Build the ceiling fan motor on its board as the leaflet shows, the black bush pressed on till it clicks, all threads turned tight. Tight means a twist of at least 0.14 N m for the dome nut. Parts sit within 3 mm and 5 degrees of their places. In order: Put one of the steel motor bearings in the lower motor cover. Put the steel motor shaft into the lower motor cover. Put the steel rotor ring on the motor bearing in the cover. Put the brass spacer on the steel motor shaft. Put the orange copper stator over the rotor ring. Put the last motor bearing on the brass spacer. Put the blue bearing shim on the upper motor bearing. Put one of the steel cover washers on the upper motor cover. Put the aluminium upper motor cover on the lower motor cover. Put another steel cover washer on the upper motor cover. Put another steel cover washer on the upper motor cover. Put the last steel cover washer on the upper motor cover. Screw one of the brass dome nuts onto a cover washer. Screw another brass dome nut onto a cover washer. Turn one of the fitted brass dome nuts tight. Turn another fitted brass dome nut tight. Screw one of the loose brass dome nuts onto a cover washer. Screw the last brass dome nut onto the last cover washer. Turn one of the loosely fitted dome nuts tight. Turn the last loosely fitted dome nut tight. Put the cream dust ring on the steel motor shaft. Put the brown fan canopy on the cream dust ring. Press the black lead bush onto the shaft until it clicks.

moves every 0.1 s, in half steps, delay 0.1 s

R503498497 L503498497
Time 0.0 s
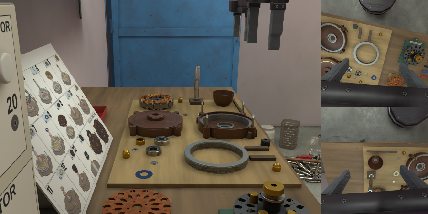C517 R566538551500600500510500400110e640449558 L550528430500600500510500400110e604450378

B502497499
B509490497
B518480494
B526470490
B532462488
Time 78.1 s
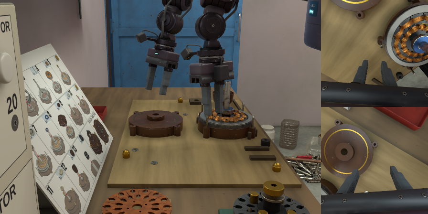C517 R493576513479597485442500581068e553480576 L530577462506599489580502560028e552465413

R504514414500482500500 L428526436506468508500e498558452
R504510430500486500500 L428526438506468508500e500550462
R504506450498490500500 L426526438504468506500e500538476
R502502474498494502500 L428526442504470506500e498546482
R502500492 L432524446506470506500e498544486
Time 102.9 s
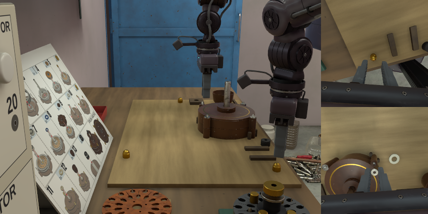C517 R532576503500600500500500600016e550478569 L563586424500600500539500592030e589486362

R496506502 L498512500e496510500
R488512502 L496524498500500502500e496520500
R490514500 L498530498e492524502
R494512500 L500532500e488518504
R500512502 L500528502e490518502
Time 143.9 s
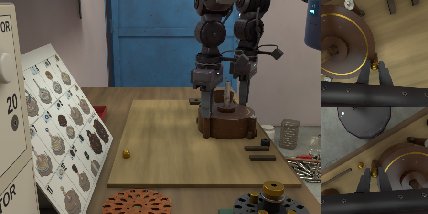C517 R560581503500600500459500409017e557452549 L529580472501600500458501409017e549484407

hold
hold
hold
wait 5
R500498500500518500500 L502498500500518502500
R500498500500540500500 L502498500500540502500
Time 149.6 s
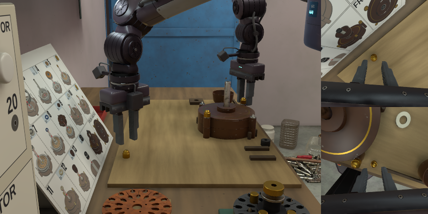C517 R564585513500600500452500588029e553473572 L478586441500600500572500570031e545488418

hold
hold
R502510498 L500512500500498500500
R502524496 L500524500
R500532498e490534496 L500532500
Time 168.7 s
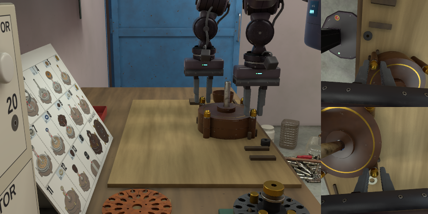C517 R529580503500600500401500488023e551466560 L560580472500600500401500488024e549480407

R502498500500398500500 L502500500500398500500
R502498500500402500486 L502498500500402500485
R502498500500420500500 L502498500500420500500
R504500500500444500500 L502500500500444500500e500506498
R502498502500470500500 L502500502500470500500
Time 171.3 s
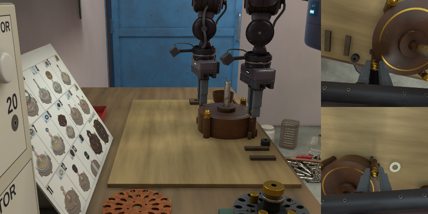C517 R529580503500600500504500600017e549482568 L560580472500600500504500600017e551470411

R502498498500600500500 L500500500500602500500
R502498498500600500500e498502496 L500500500500602500500e506476514
R502498498500602500500e498498492 L500500500500602502500
R502498498500602500500e498502494 L500500500502600502500
R502498498500602500500e498498492 L500500500500600500500
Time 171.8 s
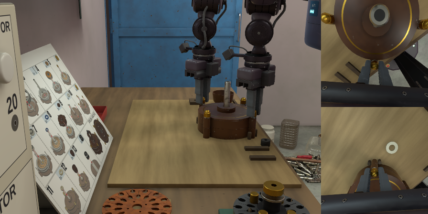C517 R529580503500600500585500552017e549482568 L560580472500600500585500552017e552463415

R502498498500602500500 L500500500500602500500
R502498498500600500500e500498498 L500498500500602500500
R502498498500600500500e500494496 L500498502500602500500
R502498498500602500500 L500498500500602500500
R502498498500602500500e500500498 L500498500500600500500e508476520
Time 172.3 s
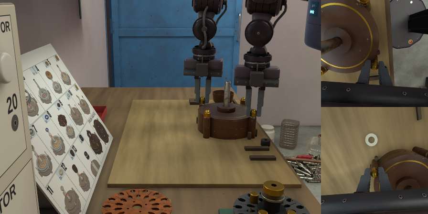C517 R529580503500600500595500468017e549482568 L560580472500600500595500468017e554458419

R502498498500598500510e500492498 L500498500500596500510
R502498498500580500507 L500498500500580500508
R502498498500552500500 L500498500500554500500
R500498498500508500500 L500498500500508502500
R502500500500466500500 L504500500500464500500
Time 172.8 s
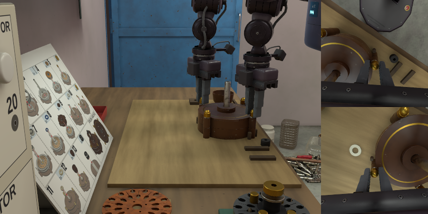C517 R529580503500600500543500410024e549483568 L560580472500600500543500410025e556453423

R504500500500430500500e500484494 L504500500500430500500e490514488
R504498500500408500500 L504500500500408500500
R502498500500400500500 L502500500500400502500
R502500500500398500500e500476486 L502498500500400500500
R502498500498398500500 L502498500500400500500
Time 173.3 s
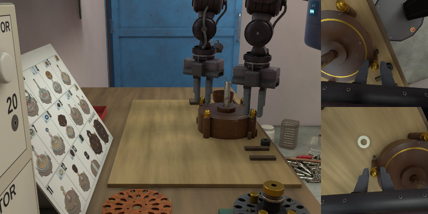C517 R529580503500600500594500465024e549478566 L560580472500600500594500465025e553459419

R502498500500400500500 L502500498500398502500e494520484
R502500500500400500500e502476484 L502500498500398502500
R502498500500398500500 L502498500500400500500
R502498500500398502500 L504498500500398500500
R502498500500400500500e504474484 L502500500500398500500
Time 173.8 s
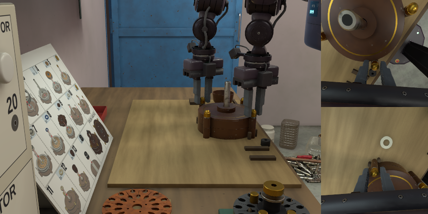C517 R529580503500600500581500558024e550471563 L560580472500600500581500558025e552465414

R502498500500398500500 L502500500500400500500
R502498500500398500500 L502498500500400500500e496518490
R502498500500400500500e500492492 L502498500500398502500
R502498500498400500500 L502500500500398502500
R502500502498400500500e500504500 L502500502500400500500
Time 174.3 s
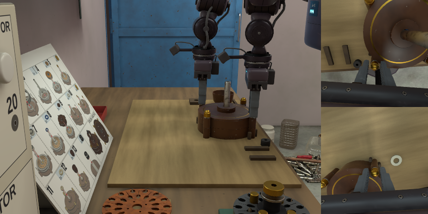C517 R529580503500600500497500600024e551466559 L560580472500600500497500600025e550471410

R502500500500398500500 L502500500500400500500
R502498500500398500500e498504498 L502500500500398500500e496518492
R502498500500400502500 L504498500500398500500
R502500500500400500500e498506502 L502498500500400500500
R502498500500398500500e498508502 L502500500500400500500
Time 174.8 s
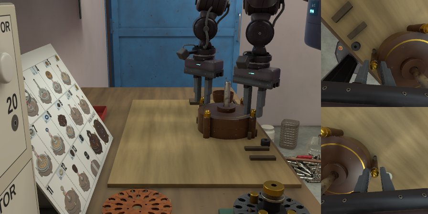C517 R529580503500600500416500554024e551466559 L560580472500600500415500553025e550477408

R502498500500398500500e498506502 L502500500500398500500
R502498500500398500500 L502498502500398500500
R502500500500400500500e498502498 L502498500500400500500
R502498500500400500500e498504500 L502500500500400500500
R502498500500398500500e498504500 L502500500500398500500
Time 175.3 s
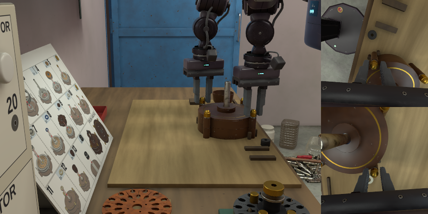C517 R529580503500600500408500460024e551466559 L560580472500600500408500460025e549482406

R502498500500402500485 L502498500500402500485
R502500502500422500500 L504498500500420500500e500510494
R502500500500442500500 L502500500500442500500
R504498500500470500500 L502500500500470500500
R502498500500492500500
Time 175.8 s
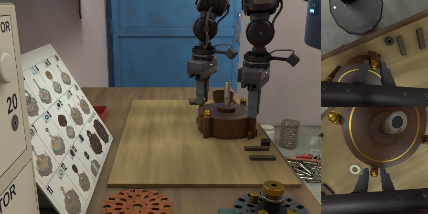C517 R529580503500600500459500409017e552463557 L560580472500600500459500409018e549485405

hold
hold
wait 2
R502498500500522500500 L502500500500522500500
R502498500500546500500 L502500500500546500500
R502498500500572500500 L502500500500572500500e500488504
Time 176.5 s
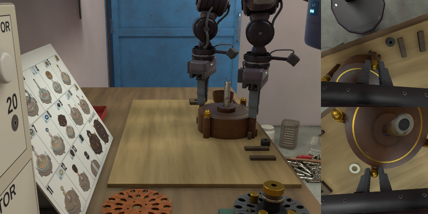C517 R529580503500600500449500414017e551465559 L560580472500600500450500414017e549485405

R502498498500592500500 L502500500500592500500
R502498498500598500500 L502500500500598500500e500482506
R502498498500600500500 L502500500500600500500
R502498498500602500500 L502500500500602500500
R502498498500602500500 L500500500500602500500e502478508
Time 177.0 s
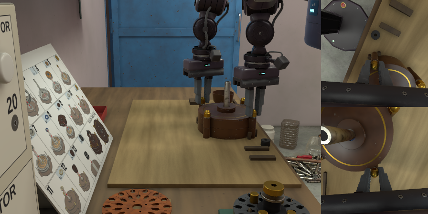C517 R529580503500600500403500476017e550471562 L560580472500600500403500475017e549481406

R502498498500600500500 L500500500500602500500
R502498498500600500500e498520512 L500500500500600502500
R502498498500600502500 L500500500500600502500
R502498498500602502500 L500500500500602500500e502478510
R502498498500602500500 L500500500500602500500
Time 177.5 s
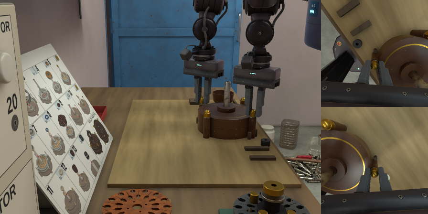C517 R529580503500600500432500574017e549479567 L560580472500600500432500574017e550474409

R502498498500600500500 L500500500500602502500
R502498498500600500500 L500500500502600502500
R502498498500602500500e500500500 L500500500502600500500e504478510
R502498498500602500500 L500500500500602500500
R502498498500600502500e500496500 L500500500500602500500
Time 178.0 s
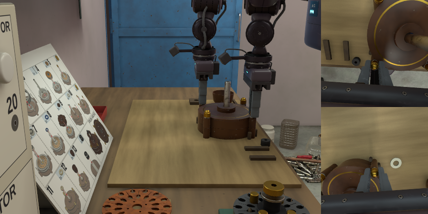C517 R529580503500600500524500597017e549483568 L560580472500600500523500597017e551468412

R502498500500600502500e500492496 L500498500500600500500
R502498498500602500500 L500500502502600502500
R502498498500602500500e500498500 L500500502502602502500
R502498498500602500500 L500500502500602500500e506476518
R502498498500602500500e498506498 L500498502500602500500
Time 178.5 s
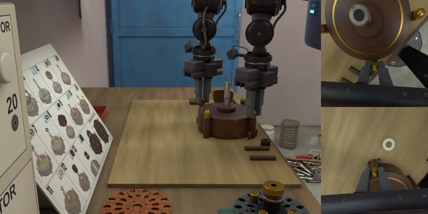C517 R529580503500600500590500544017e549482568 L560580472500600500590500544017e552464415

R502498498498600500500e500498498 L500498502500602500500
R502498498498600500500 L500498502500602500500
R502498498500602500500e500496500 L500498502502600500500
R502498498500602500500e500492498 L500498502502600500500
R502498498500598500510 L502498502500598500510
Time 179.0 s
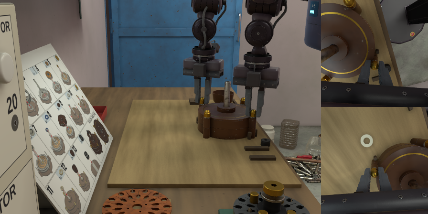C517 R529580503500600500586500450017e549482568 L560580472500600500587500450017e554457420

R502498498500580500507 L502498502500580500507e508480520
R502498498500554500500 L502498502500554500500
R502498500500508500500 L502498502500508502500
R502500502500464500500 L502498502502464500500
R502498500500430500500 L502500500500430500500
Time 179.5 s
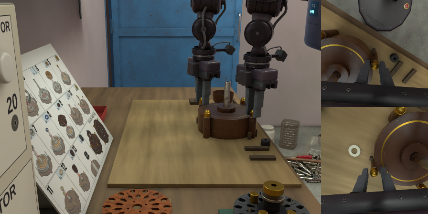C517 R529580503501600500549500413025e549484568 L560580472500600500549500413024e556454423

R502498498500408500500e500476492 L502500498500408500500
R502500500500400500500 L502500498500400500500
R504498500500398500500 L504498498500400500500e492520484
R504498500500398500500 L504498500500400500500
R502498500500400500500e500478488 L502498500500398502500
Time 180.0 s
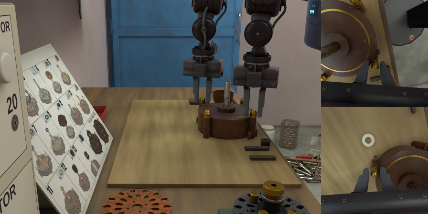C517 R529580503500600500599500484024e549478566 L560580472501600500599499484024e553460418

R502500500500400500500 L502500500500398502500
R502500500500398500500e502474486 L502500500500398500500
R502498500498398500500 L502500500500400500500
R502498500498400500500e504472486 L502500500500400500500e496520488
R502498500500400502500 L502500500500398500500
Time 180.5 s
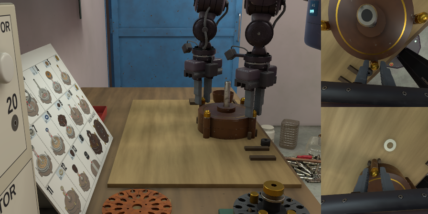C517 R529580503500600500575500566024e550472563 L560580472500600500575500566024e551466414

R502498500500398502500 L502498502500398500500
R502498500500398500500 L502498500500398500500
R502498500500400500500e502490490 L502500500500400500500e496520492
R502498500500400500500e500498496 L502500500498400500500
R502500500500398500500e498506500 L502498500498398500500
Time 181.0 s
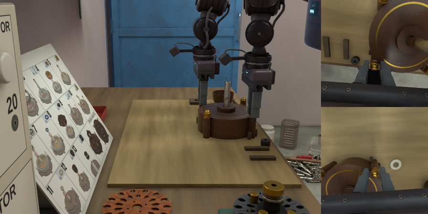C517 R529580503500600500488500599024e551466560 L560580472500600501487500599024e550471410

R502500500500398500500 L502498500500398500500
R502498500500400500500e498504500 L502500500500400502500
R502498500500400500500 L504500498500400500500
R502500502500400500500e498504502 L502498500500398500500e500518492
R502498500500398500500 L502500500500398500500
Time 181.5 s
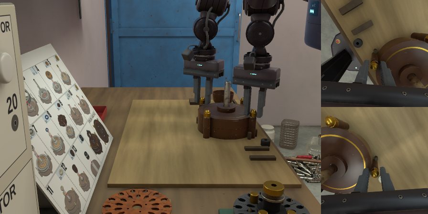C517 R529580503500600500411500545024e551466559 L560580472500600500411500545024e549477408

R502498500500398500500e498506500 L502500502500400500500
R502498500500398500500 L502498500500400500500
R502498500500400500500e500502500 L502498500498398500500e498516496
R502498500500400500500 L502500500500398500500
R502500502500402500485 L502500500500404500485
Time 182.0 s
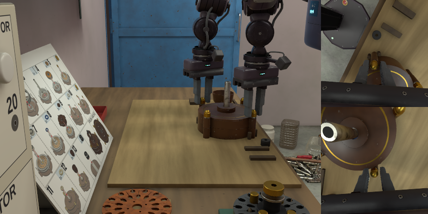C517 R529580503500600500413500451024e551466559 L560580472500600500413500451024e549482406

R502498500500420500500 L502498500500420500500e500512496
R504498500500444500500 L502498500500442500500
R502498500500470500500 L502500502500470500500
L502500500
hold
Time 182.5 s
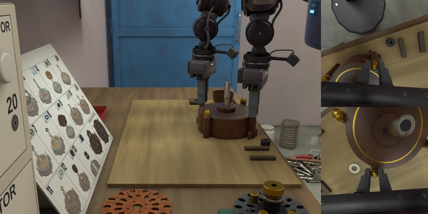C517 R529580503500600500460500408016e552462556 L560580472500600500460500408017e549486405

hold
hold
hold
R502500500500522500500 L502500500500522500500
R502500500500548500500 L502500500500548500500
R502500500500572500500 L502500500500572500500e500484504
